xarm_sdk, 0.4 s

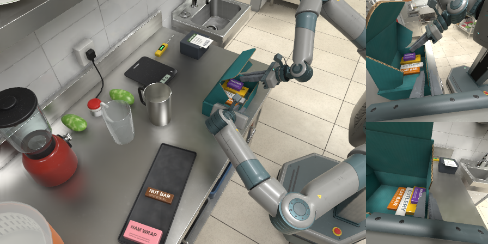R 619 14 72, 84 -10 -54, -12 -99 0, 9. L 575 216 90, -10 -82 -57, -99 12 0, 16. Base. Camera 459 981 968, 27 -55 -79, -91 -42 -1
right.set_servo_cartesian([619.0, 14.2, 71.8, 179.8, -57.6, -6.5])
right.set_gripper_position(61)
left.set_servo_cartesian([574.7, 216.4, 89.8, -179.8, -55.2, -97.0])
left.set_gripper_position(104)
base.move(0.0, 0.0, 0.0)

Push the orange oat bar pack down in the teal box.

right.set_servo_cartesian([619.0, 14.3, 71.7, 179.8, -57.6, -6.3])
right.set_gripper_position(50)
left.set_servo_cartesian([570.2, 221.1, 122.4, -180.2, -53.5, -84.5])
base.move(-0.2, 0.0, 0.0)
